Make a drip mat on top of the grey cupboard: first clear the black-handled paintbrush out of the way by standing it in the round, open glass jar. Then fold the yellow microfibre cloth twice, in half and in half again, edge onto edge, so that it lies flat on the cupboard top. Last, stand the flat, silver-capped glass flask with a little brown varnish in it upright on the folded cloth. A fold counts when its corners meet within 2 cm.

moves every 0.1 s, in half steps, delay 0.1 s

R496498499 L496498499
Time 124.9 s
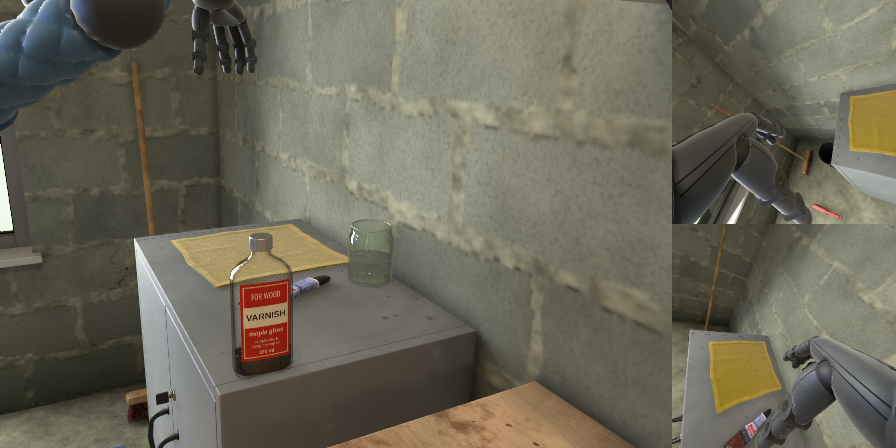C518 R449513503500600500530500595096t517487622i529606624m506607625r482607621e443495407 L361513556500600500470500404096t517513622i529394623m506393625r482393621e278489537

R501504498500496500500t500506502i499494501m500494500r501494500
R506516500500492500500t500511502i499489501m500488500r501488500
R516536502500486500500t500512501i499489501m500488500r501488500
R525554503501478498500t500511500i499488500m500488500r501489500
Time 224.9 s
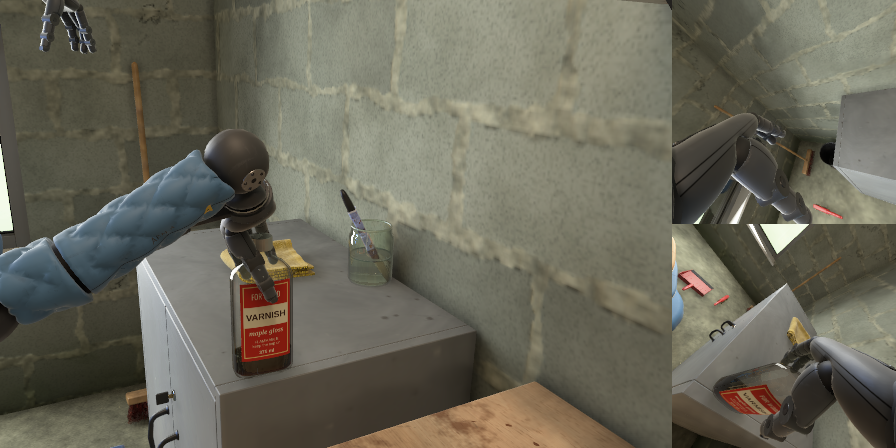C518 R475583436532594513462500592080t517498623i528594624m506595625r483595621e411568379 L361506556500600500470500405096t517513622i529394623m506393625r482393621e276477534

hold
Rt500506500i499494500m500495500r500495500
hold
Rt500506500i499494500m500495500r500495500
Rt500505500i499494500m500495500r500495500
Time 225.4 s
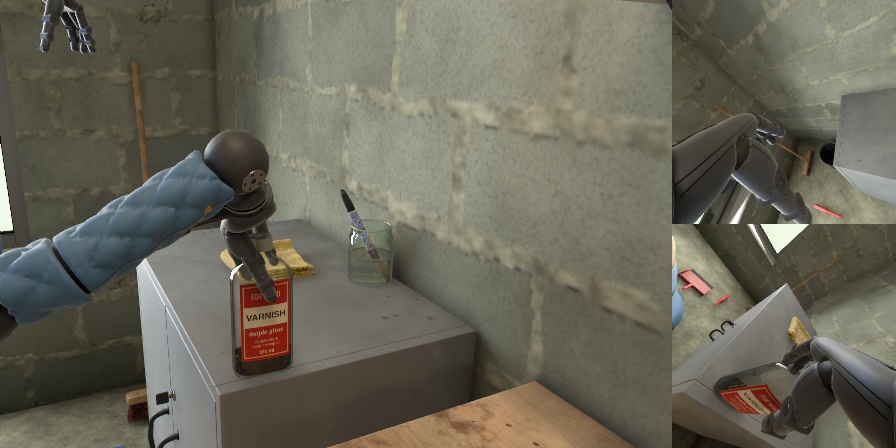C518 R475583436532594513462500592071t517503623i527589624m506591625r484590621e411568379 L361506556500600500470500404096t517513622i529394623m506393625r482393621e276477534

Rt500505500i499494500m500495500r500495500
Rt500505500i499494500m500495500r500495500
Rt500505500i499494500m500495500r500495500
Rt500505500i500495500m500495500r500495500
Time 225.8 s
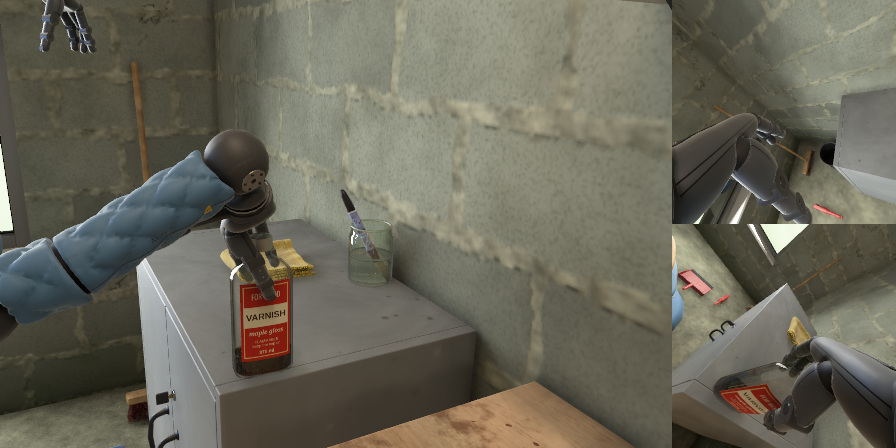C518 R475583436532594513462500592059t517509623i527582624m506585625r484585621e411568379 L361506556500600500470500404096t517513622i529394623m506393625r482393621e276477534

Rt500504500i500495500m500495500r500495500
Rt500504500i500495500m500495500r500495500
Rt500504500i500495500m500495500r500495500
Rt500504500i500495500m500495500r500495500
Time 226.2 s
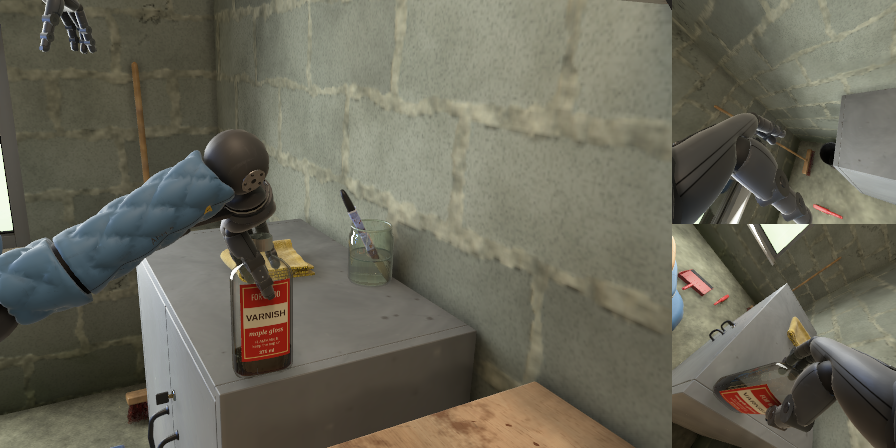C518 R475583436532594513462500592047t517514623i526576624m506579625r485579621e411568379 L361506556500600500470500405096t517513622i529394623m506393625r482393621e276477534

Rt500504500i500496500m500495500r500495500
Rt500504500i500501500m500495500r500495500
Rt499500500m500495500r500495500
Ri500499500m500499500r500495500
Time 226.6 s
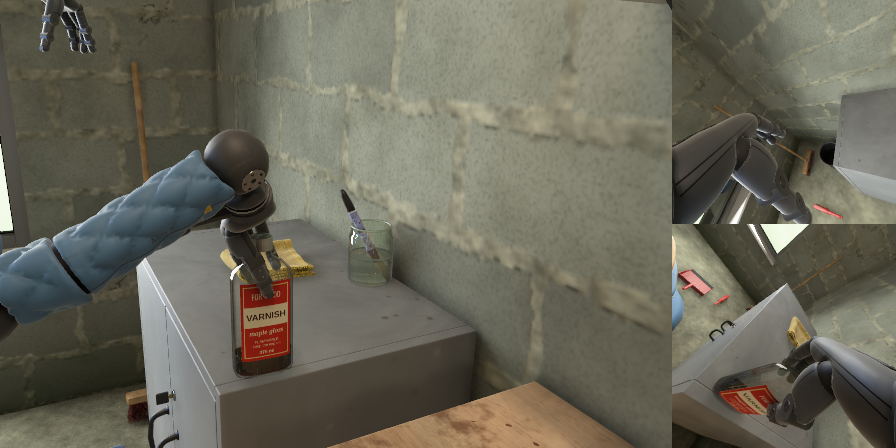C518 R475583436532594513462500592040t517517624i526574625m506574625r485572621e411568379 L361506556500600500470500405096t517513622i529394623m506393625r482393621e276477534

Rt500511498i499493499m500497499
Rt502525495i499486497m500495498
Rt503533491i499483496m500492497r500496499
Rt503531492r500495499
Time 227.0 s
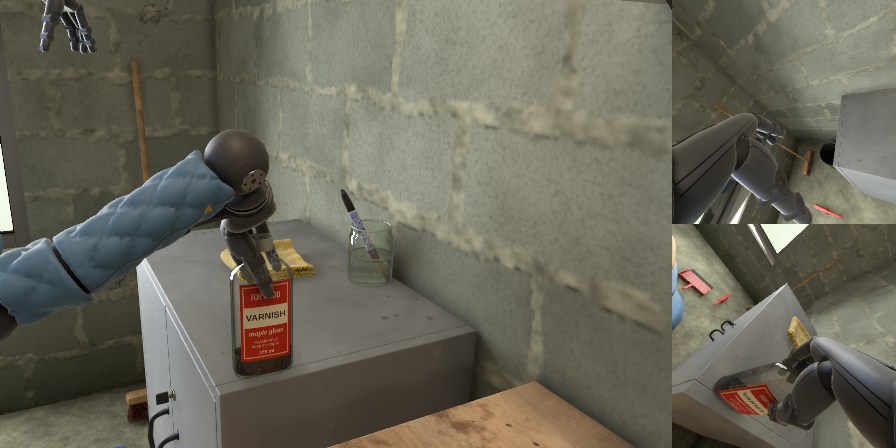C518 R475583436532594513462500592037t517519623i526572624m506572625r485570621e411568379 L361506556500600500470500404096t517513622i529394623m506393625r482393621e276477534

R498484499t503531491i499482495m500490497
R498464499
R496442511500504500500
R492428529500510500500
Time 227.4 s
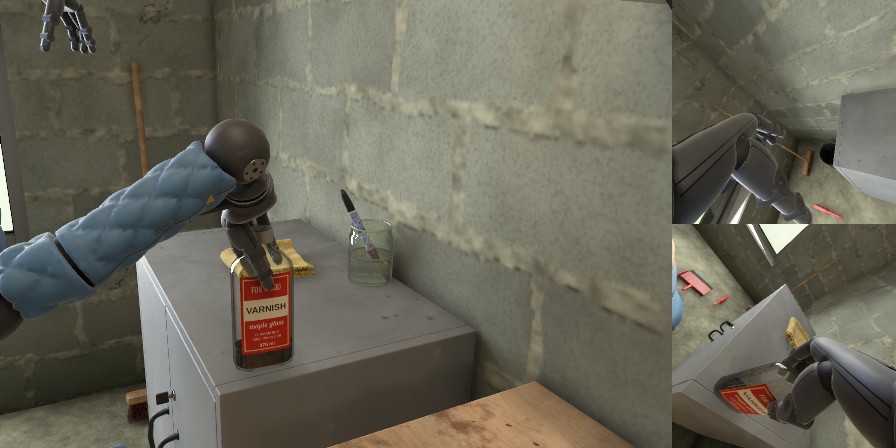C518 R475579436532594513462500593036t517519623i526572624m506572624r485570621e412567379 L361506556500600500470500405096t517513622i529394623m506393625r482393621e276477534

R492438557500518500500
R492466586500530500500
R491486605501536498500
R490494609501538498500
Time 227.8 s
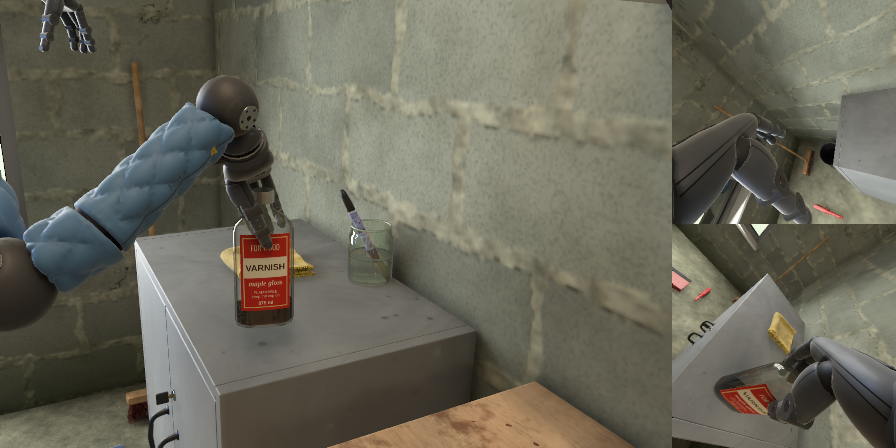C518 R474569451533594506479501598036t517519623i526572624m506572624r485570621e419563382 L361506556500600500470500404096t517513622i529394623m506393625r482393621e276477534

R490494609503538499500
R489494611503538499500
R489494611503536499500
R489494613503536499500e571444556
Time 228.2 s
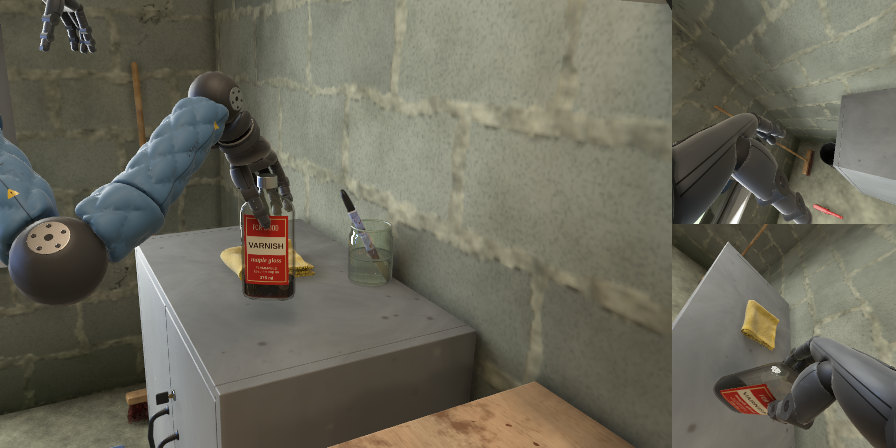C518 R473569475534594497507501600036t517519624i526572624m506572624r485570621e429560389 L361506556500600500470500404096t517513622i529394623m506393625r482393621e276477534

R491494614503534499500e576424566
R490496609503532499500e576398579
R492494597501528498500e566384577
R494494576501522498500e548378566
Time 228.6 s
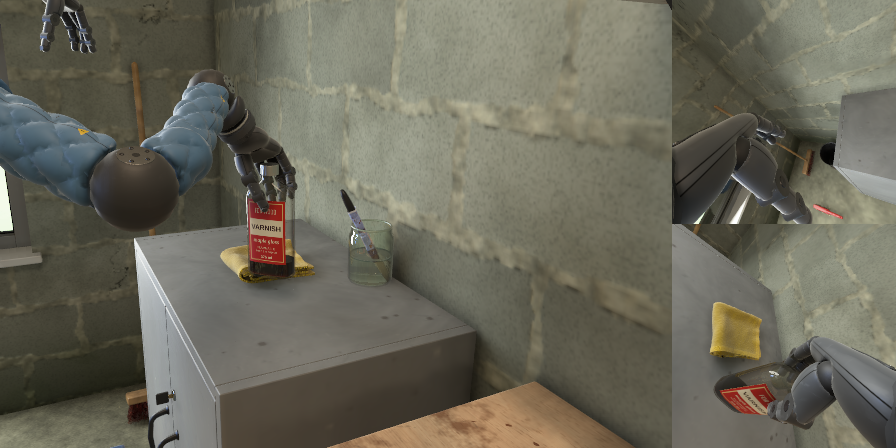C518 R471570499532594488532501595036t517519624i526572624m506572624r485570621e445543403 L361506556500600500470500404096t517513622i529394623m506393625r482393621e276477534

R497492556503518499500
R499494549502516501500e517354566
R498494557502516501500e503358592
R494494575500518500500e490380620
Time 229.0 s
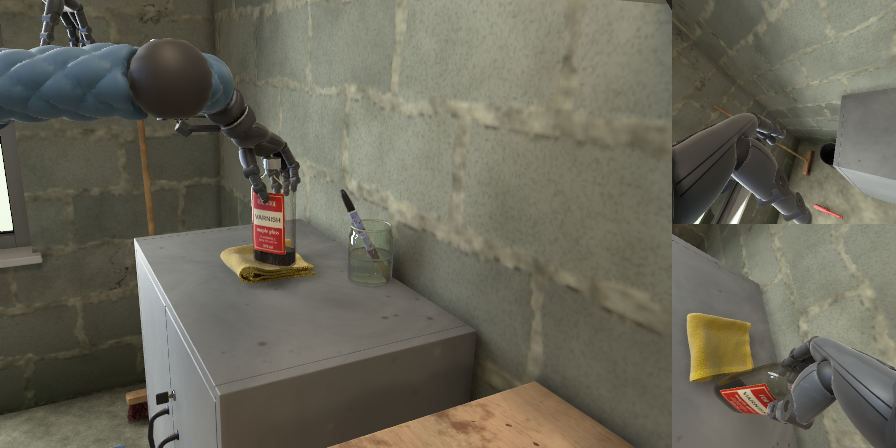C518 R471569512531594484544501590036t517519624i526572624m506572624r485570621e452514417 L361506556500600500470500404096t517513622i529394623m506393625r482393621e276477534

R491492588501518498500e480410631
R491494588503518499500
R492494580503518499500
R494492557503514499500
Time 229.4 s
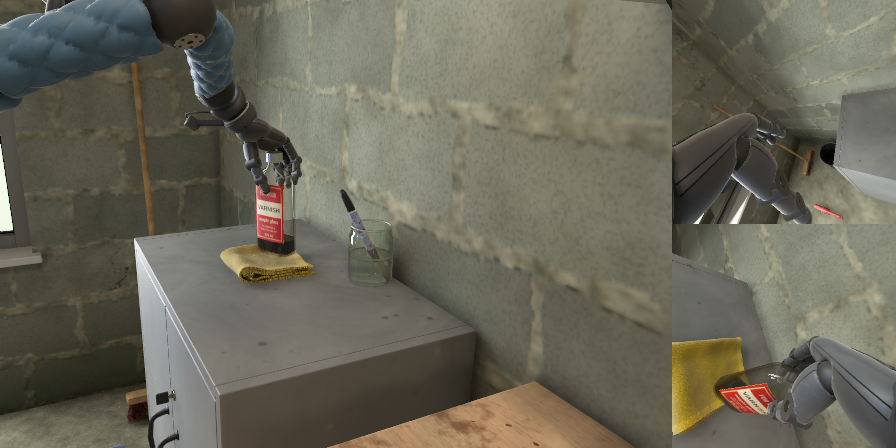C518 R470570530528594480557501582036t517519624i526572624m506572624r485570621e449494443 L361506556500600500470500404096t517513622i529394623m506393625r482393621e276477534

R494492534503508499500
R497492514
hold
hold
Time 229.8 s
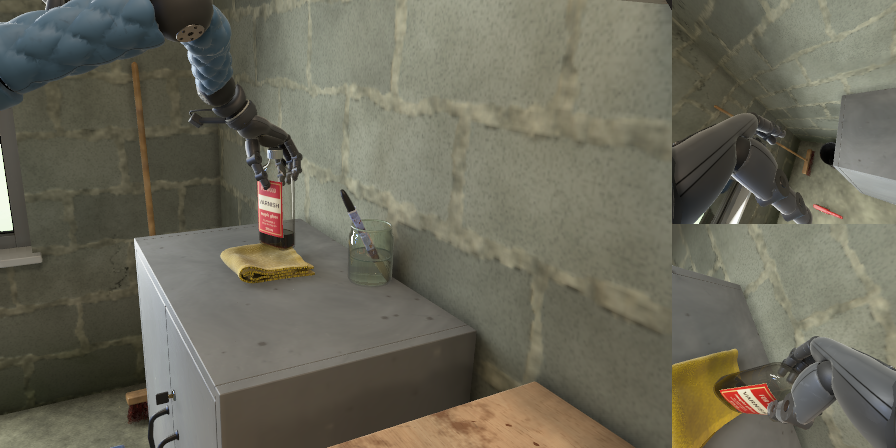C518 R470569537527594479561500579036t517519624i526572624m506572624r485570621e445492455 L361506556500600500470500404096t517513622i529394623m506393625r482393621e276477534

hold
R496506499
R494518498
R494524498
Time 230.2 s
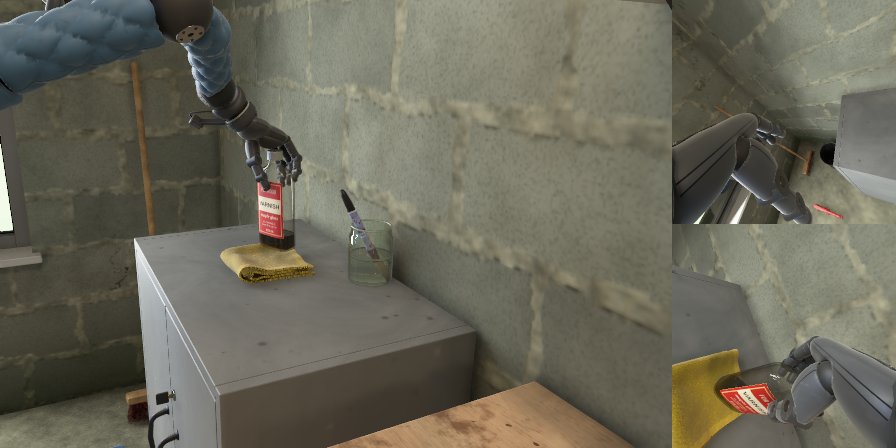C518 R469571537528594479561500579036t517519624i526572624m506572624r485570621e445492455 L361506556500600500470500404096t517513622i529394623m506393625r482393621e276477534

R496522499500500500500
R497520497
R497514497
R496506499
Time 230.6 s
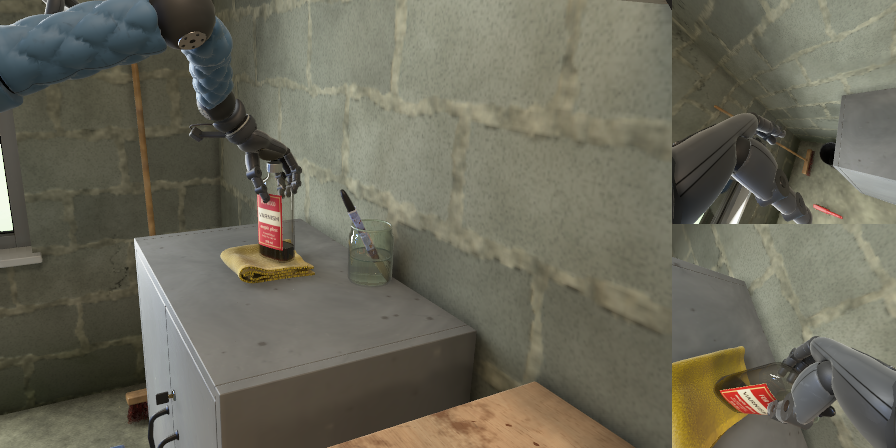C518 R469577537527594479561500579036t517519624i526572624m506572624r485570621e445494457 L361506556500600500470500404096t517513622i529394623m506393625r482393621e276477534

R496498499
hold
Rt502531491r500494498
R497496497t501524494i499486497m500493498r500496499
